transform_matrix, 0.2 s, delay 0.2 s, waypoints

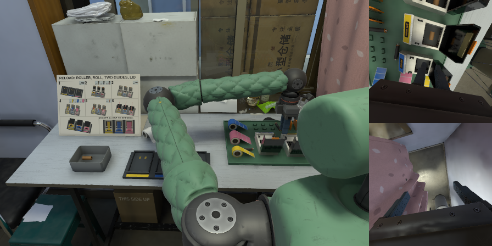R 755 -520 277, 0 0 -100, 0 -100 0, 110. L 630 -63 129, -7 1 -100, -100 -1 7, 22. Base. Camera -219 263 726, 83 8 -56, 6 -100 -4
right matrix: 1.000 0.000 -0.002 0.755 0.000 -1.000 0.001 -0.520 -0.002 -0.001 -1.000 0.277; gripper: 0.110
left matrix: 0.011 -0.997 -0.073 0.630 -1.000 -0.011 0.009 -0.063 -0.010 0.073 -0.997 0.129; gripper: 0.022
base: 0.000 0.000 0.000

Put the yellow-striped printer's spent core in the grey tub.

right matrix: 1.000 0.000 -0.001 0.755 0.000 -1.000 0.001 -0.520 -0.001 -0.001 -1.000 0.277
left matrix: 0.010 -0.997 -0.070 0.635 -1.000 -0.010 0.004 -0.122 -0.005 0.070 -0.998 0.090
